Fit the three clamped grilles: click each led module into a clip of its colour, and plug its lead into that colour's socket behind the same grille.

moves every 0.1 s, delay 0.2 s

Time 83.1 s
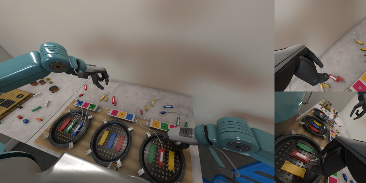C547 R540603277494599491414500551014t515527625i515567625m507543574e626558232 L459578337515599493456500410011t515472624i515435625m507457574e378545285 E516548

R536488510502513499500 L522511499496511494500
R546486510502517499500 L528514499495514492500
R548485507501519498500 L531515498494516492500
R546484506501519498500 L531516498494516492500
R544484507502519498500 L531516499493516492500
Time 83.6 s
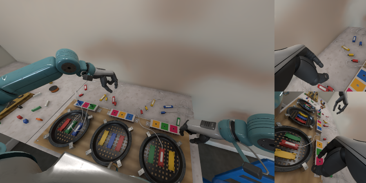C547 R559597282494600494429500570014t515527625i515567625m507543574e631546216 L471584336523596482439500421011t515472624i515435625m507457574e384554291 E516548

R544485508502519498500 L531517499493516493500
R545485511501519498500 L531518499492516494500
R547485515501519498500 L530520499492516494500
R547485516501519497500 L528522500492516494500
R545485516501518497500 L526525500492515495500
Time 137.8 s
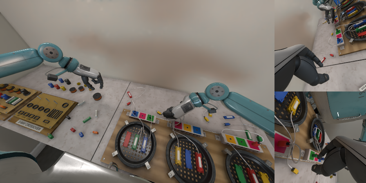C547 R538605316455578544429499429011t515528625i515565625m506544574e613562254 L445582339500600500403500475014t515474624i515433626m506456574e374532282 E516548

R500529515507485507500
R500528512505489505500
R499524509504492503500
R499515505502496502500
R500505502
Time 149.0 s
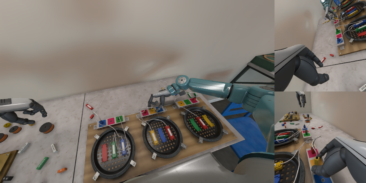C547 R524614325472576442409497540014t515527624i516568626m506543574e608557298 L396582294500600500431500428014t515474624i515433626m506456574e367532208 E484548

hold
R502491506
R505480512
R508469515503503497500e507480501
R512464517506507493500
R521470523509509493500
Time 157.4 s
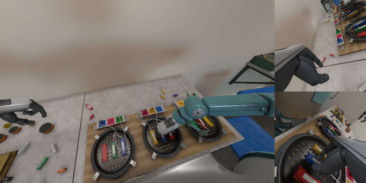C547 R531619290500600501403501474004t516532624i516558625m507544564e620548287 L396582294500600500431500428014t515474624i515433626m506456574e367532208 E484548

R501513500
R501515500t504533485i506470484
hold
hold
R502508500t502527490i504478490
R502502500t500510498i501492498
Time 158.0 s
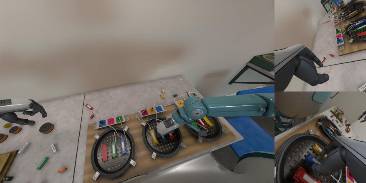C547 R531620290500600501403500474004t516531624i516556624m507544563e620548287 L396583294500600500431500428014t515474624i515433626m506456574e367532209 E484548

R502500500t500499500i500500499
R501500500t500498500i500500499
Rt500497500i500500499
Rt500497500i500501500
Rt500496500i500502500
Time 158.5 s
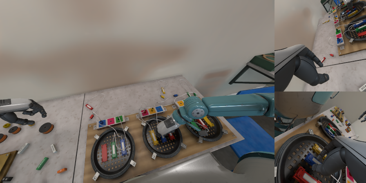C547 R532619289501600501403501474007t515529624i516559624m507544563e620548287 L396582294500600500431500428014t515474624i515433626m506456574e367532208 E484548

Ri500502500
R501498501500501500500t500499500i500500499
R502489505501502500500t500501500m500500501
R503480511502504500500i499500500m500500502
R504479516503506501500i500501501
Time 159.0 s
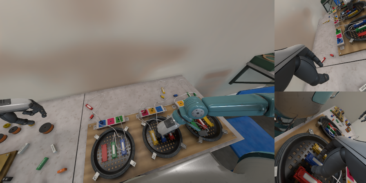C547 R532618290501600501403501475012t515526624i516562624m507544563e621547286 L396582294500600500431500428014t515474624i515433626m506456574e367532208 E484548

R505481521504508501500t500501500i500502501m500500504
R505483522504508501500t500501500i500502501
R506482523504509501500t500501500i500502500m500497505
R510479529506512501500m499499506
R514477534508515501500
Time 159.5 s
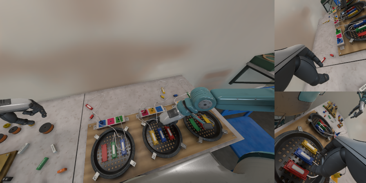C547 R535607301500600508401501489011t516527624i516564625m507544568e624541282 L396582294500600500431500428014t515474624i515433626m506456574e367532208 E484548

R517480534509516500500i499501500m500501504
R518484531509516499500
R518491528509517499500m500501502
R517496527509517499500
R516499525509516498500
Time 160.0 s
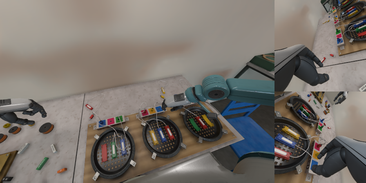C547 R543597318504598521401500516011t516528624i515565625m507543573e628535274 L396582294500600500431500428014t515474624i515433626m506456574e367532208 E484548

R516500524508516497500
R515501522508517496500
R514501521508517496500
R513500519508516496500
R513500519508516495500
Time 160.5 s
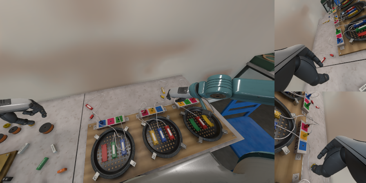C547 R553597332519592534412500548012t516528624i515565625m506544574e628535274 L396582294500600500431500428014t515474624i515433626m506456574e367532208 E484548

R514502521507517494500
R514504524507517494500
R514508527507517494500
R514513530506516494500e486514522
R513519529506516493500e483514525
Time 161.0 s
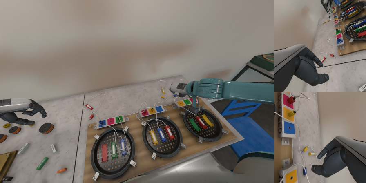C547 R561598345539585536432500573012t516528624i515565625m506544574e624540282 L396582294500600500431500428014t515474624i515433626m506456574e367532208 E484548

R511524526506516492500e480519525
R509530521505517492500e477524524
R507533517504516493500e475526522
R504531513503512494500e478522517
R503527509502508496500
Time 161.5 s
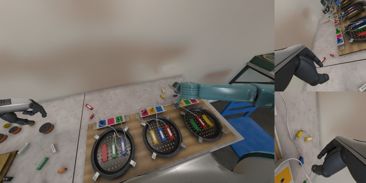C547 R568612358560575529457500590012t516528624i515565625m506544574e613551295 L396583294500600500431500428014t515474624i515433626m506456574e367532208 E484548

R502516504501504498500
hold
hold
hold
R500506502500506500500
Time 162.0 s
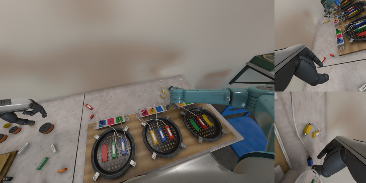C547 R569619360564572525464500593012t516528624i515565625m506544574e609556297 L396583294500600500431500428014t515474624i515433626m506456574e367532208 E484548

R500512503500512500500
R500513502500509500500
R500511501
R500507500
R500504500t499502500i500499500
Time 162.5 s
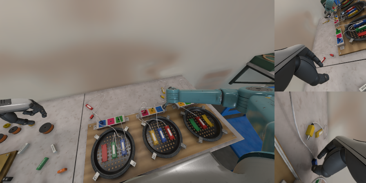C547 R569624361567572518475500597012t515528624i515565625m506544574e604560300 L396583294500600500431500428014t515474624i515433626m506456574e367532208 E484548

R500501500499500500500t500504500i500497500
hold
Rt501504500i501496500
Rt500503500i500496500
Rt500503500i500496500
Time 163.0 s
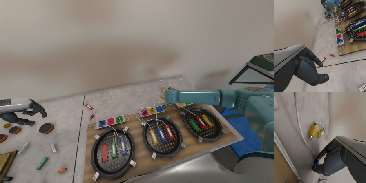C547 R569625361567572517475500597007t515532624i515563625m506544574e604560300 L396583294500600500431500428014t515474624i515433626m506456574e367532208 E484548

Rt500503500i500495500
Rt500503500i501494500
Rt500503500i501494500
Rt500499500i500497499
Rt500504499i501493498m500500499
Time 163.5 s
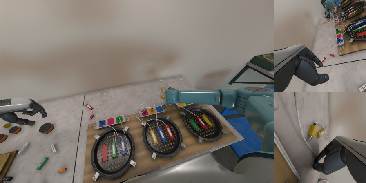C547 R569624361567572517475500597002t515535624i515560626m506544574e604560300 L396583294500600500431500428014t515474624i515433626m506456574e367532208 E484548

R500500499t501509497i502489496m500500497
R498491497499499502500t502514495i503486495
R496480496499498505500t502512496i502489496m500500497
R495474496497496510500t501507498i501494498m500500497
R495473496495495515500t501505499i500495498m500500497
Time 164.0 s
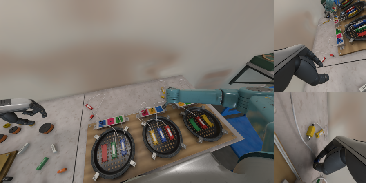C547 R568621359564575518473500596000t515535624i517558626m506544571e606558299 L396583294500600500431500428014t515474624i515433626m506456574e367532208 E484548

R495474496494494517500m500500497
R494475495494494517500m500500497
R492477494494494517500m500500497
R491479493493494517500m500500497
R489481492493494517500
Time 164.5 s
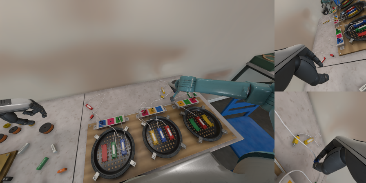C547 R563607356534593514462500592001t515535624i516558625m506544566e617548292 L396583294500600500431500428014t515474624i515433626m506456574e367532208 E484548

R487483491493494516500t501507498i501494498
R485486490492494516500t501506498
R483490489491494516500
R483493489491494516500
R482496488491493516500
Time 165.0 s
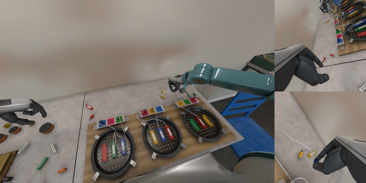C547 R553599350504600502451500587001t515535624i516558625m506544565e622542286 L396583294500600500431500428014t515474624i515433626m506456574e367532208 E484548

R482498488491494515500i501495499
R482500489490494515500
R481502489490494515500
R481503488490494515500
R481505488489494515500e496503506
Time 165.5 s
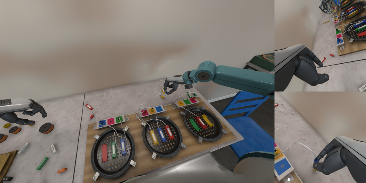C547 R544598344479597485442500582001t515535624i516559626m506544565e622542285 L396583294500600500431500428014t515474624i515433626m506456574e367532208 E484548

R481506489488494514500
R483511490488494514500
R487516490488493514500
R494517487488493514500
R499516483488494513500
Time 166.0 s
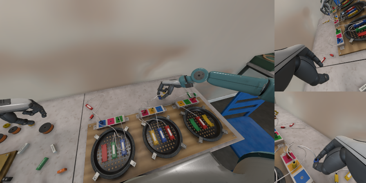C547 R534603337459583462433500574001t515535624i516559626m506544565e619546289 L396582294500600500431500428014t515474624i515433626m506456574e367532208 E484548

R503511480491496509500
R505505480495497506500
R504502486
R502501495499500501500
R500500500499500500500
